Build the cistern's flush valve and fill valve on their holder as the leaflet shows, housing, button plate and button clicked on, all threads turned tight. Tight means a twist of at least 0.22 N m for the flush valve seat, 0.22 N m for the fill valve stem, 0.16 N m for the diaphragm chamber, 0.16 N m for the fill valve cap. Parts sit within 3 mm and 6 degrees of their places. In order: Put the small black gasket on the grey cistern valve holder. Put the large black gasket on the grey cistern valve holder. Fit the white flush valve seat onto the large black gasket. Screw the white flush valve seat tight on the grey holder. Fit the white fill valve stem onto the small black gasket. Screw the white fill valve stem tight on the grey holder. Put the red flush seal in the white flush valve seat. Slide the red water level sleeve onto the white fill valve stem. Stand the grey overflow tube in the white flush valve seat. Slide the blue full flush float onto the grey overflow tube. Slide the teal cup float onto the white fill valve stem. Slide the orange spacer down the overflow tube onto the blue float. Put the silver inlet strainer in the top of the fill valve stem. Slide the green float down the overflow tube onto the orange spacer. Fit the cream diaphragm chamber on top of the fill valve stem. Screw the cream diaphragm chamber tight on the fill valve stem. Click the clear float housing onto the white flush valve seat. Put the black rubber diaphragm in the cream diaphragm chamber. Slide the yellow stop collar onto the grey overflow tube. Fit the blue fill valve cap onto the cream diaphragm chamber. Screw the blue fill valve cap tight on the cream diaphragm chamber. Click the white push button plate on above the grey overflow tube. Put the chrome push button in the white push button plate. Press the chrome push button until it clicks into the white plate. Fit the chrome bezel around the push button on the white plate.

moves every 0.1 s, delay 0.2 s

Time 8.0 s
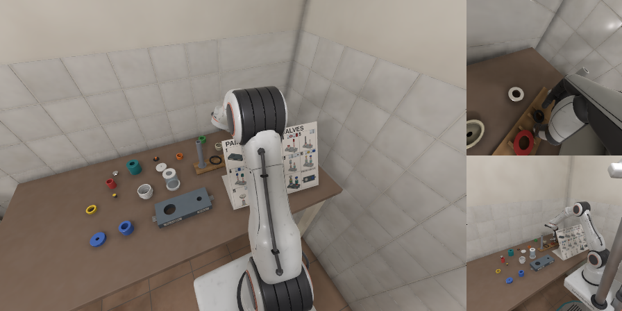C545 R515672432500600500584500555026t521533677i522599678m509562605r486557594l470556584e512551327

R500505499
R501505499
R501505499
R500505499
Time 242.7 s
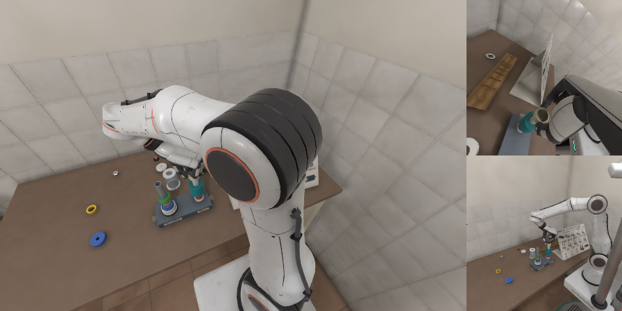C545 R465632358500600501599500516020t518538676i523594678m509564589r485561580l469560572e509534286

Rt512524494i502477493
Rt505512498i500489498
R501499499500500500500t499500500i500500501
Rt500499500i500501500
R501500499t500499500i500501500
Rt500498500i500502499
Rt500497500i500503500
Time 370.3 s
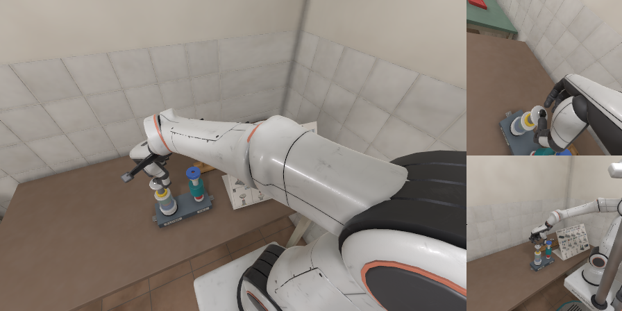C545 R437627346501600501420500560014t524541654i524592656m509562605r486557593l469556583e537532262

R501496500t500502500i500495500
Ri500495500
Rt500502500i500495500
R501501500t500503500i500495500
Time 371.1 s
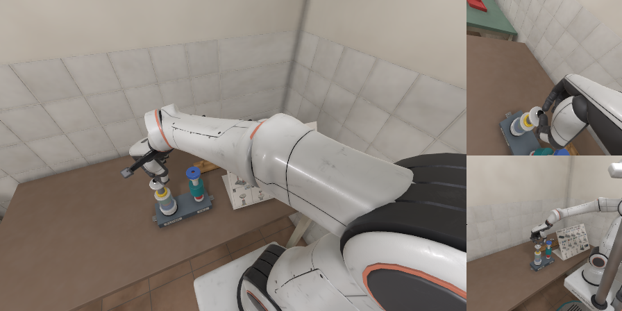C545 R437626346500600499420500560000t524550654i526580657m509561605r486557594l470555584e537533261

R501505500t500505500
R501505500t500505499
R501507500t500504500
Rt500500499
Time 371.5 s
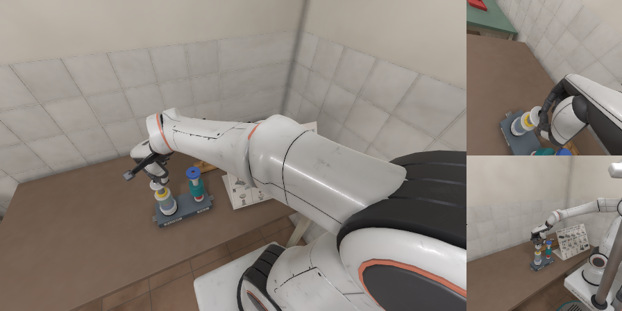C545 R437628346500600500420500560000t524555655i527574656m509561605r486557594l470555584e536532262

R502506499t501502499i500498500m500500499r500500499l500500499
R502503499t501504498i500496499m500500496r500500496l500501497
R502496499t501506497i501495498m500499495l501501496
R502486499m500500495r500500496l501501496
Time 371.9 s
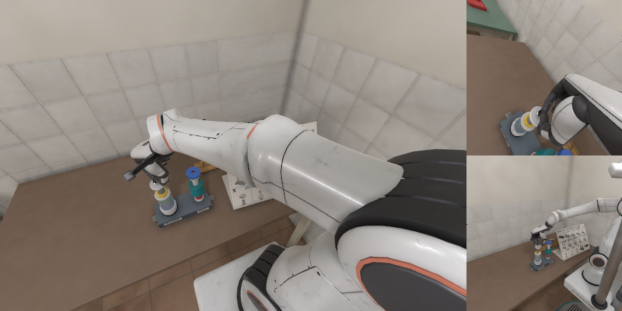C545 R436628347499600500420500561000t524555654i527573655m509561604r486557593l470555584e536532262

R501473500t501505498m500500495r500500496l501501496
R501473500t501505498m500500496r500500496l501501497
R501486500m500500496r500501496l500501497
Rm500500496r500501496l500501497
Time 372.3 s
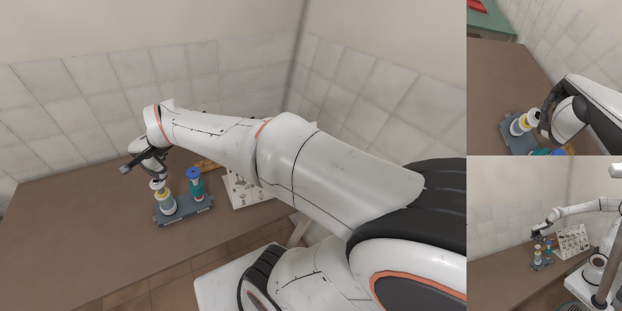C545 R437620346499600500420500560000t524556654i528573656m509561597r486557588l470557578e538533261

Rm500500496r500501496l500501497
Rm500501496r500501496l500501497
R502491502t500501500i499499500m500501497l500501497
R503476505i499500500m500502500r499502499l500500501
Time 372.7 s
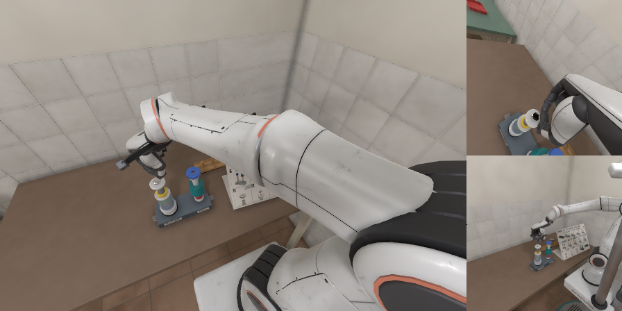C545 R437619346500600500420500560000t524556654i528573656m509561592r486558583l470558574e538533260

R511469517t500498499i499503500m500501502r499501501
R524475535t499489503i498513501m500499506r500500505l500500504
R533487548499501500500t499482500i497519500m500496508l500499504
R537497554t499479502i497523501m499499510r500498510l501497508
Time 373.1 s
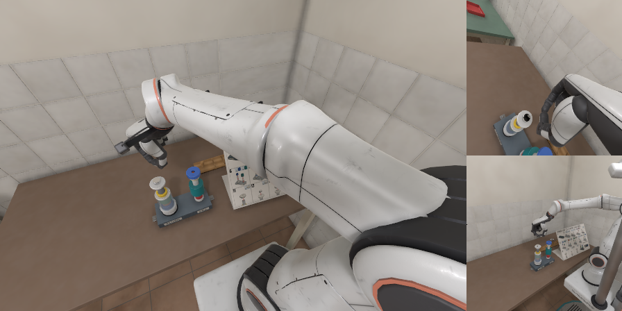C545 R440609352499600500420500560000t524554654i526576656m509563592r486559582l469559575e538533259

R538505555t500485501i498516500
R538510555500500499500t500493500m500502506r500499506l501498504
R537514554i500502500m500501503l500500502
R537517553t500500499
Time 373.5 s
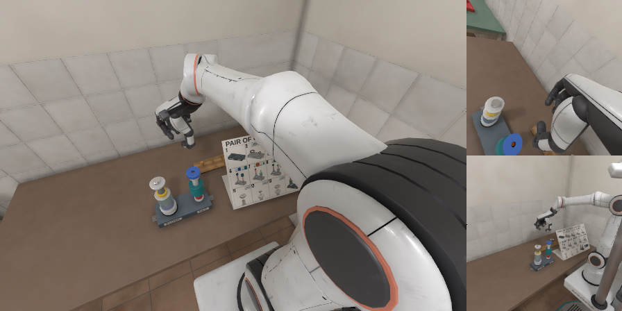C545 R455608374499600499420500561028t523532657i523601657m509561603r486557592l470556583e529531265

R536520552
R535521551
R535523551
R535526550
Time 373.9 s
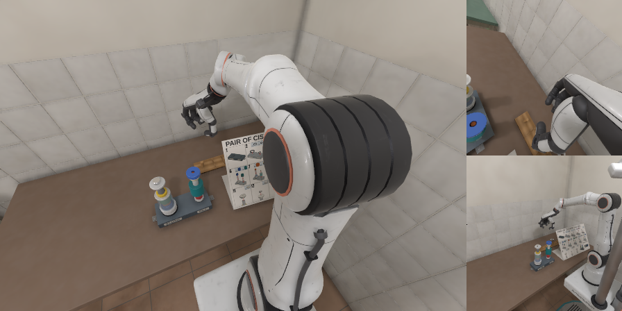C545 R470616398499600498420501560029t523531655i523602657m509562605r486557594l469556584e523532282

R534528548l501500500
R534530548
R532533547
R531536546
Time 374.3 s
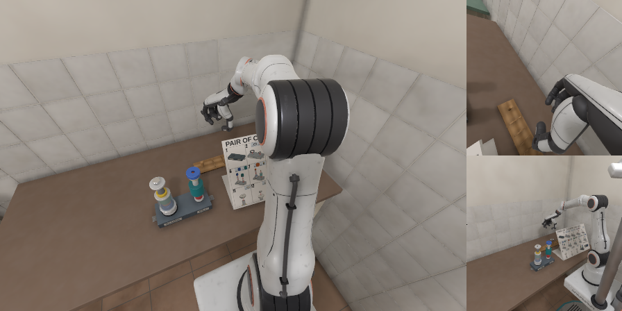C545 R485627419499600498420501560029t523531655i523602657m509562605r486557594l470556584e523537303

R529538543
R528541541
R525545537
R523550533
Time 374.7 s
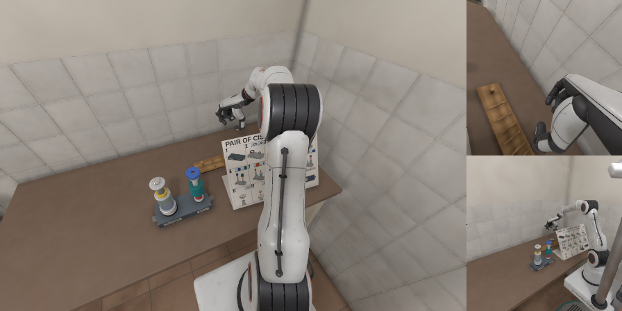C545 R498643439499600498420501560029t523531655i523602657m509562605r486557594l470556584e526548324

R518552526
R512552519
R506545510
R502536503
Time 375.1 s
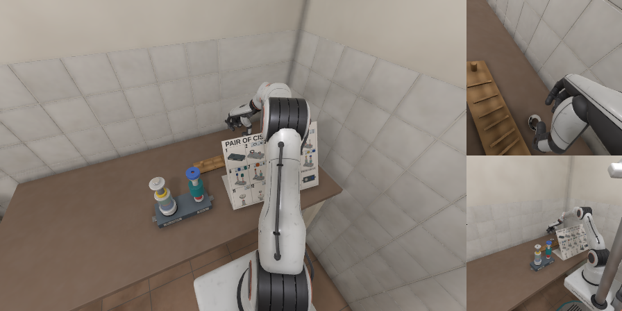C545 R507664453499600498420501560029t523531655i523602657m509562605r486557594l470556584e530563340

R500523500
R498510499
hold
R499498499501500500500
